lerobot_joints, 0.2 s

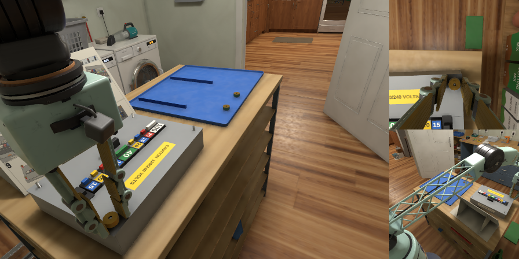R joints 20 66 50 1 65 166, 1022 -361 980, 0 1 -100, -12 -99 -1, 35. Torso joints 220. Base. Camera 1305 -487 1312, -46 69 -55, 86 51 -9
{"j1.pos": 20.2, "j2.pos": 65.5, "j3.pos": 49.6, "j4.pos": 0.6, "j5.pos": 64.9, "j6.pos": 166.4, "grip.pos": 20, "t1.pos": 220.3, "forward.pos": 0.0, "left.pos": 0.0, "turn_left.pos": 0.0}

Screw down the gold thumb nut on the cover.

{"j1.pos": 20.2, "j2.pos": 65.6, "j3.pos": 49.3, "j4.pos": 0.6, "j5.pos": 65.2, "j6.pos": 150.0, "grip.pos": 20, "t1.pos": 220.3, "forward.pos": 0.0, "left.pos": 0.0, "turn_left.pos": 0.0}
